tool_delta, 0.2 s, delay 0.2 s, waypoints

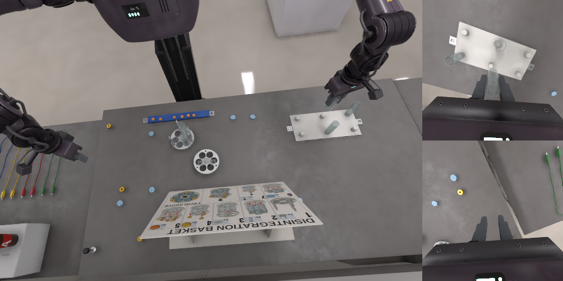R -498 633 226, 0 100 0, -95 0 31, 23. L 378 666 423, 0 100 -1, -95 0 -31, 25. Base. Camera 790, -8 92 39, 100 9 0

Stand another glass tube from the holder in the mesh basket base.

R501500501500500500500 L492592460501499479495 B500500500
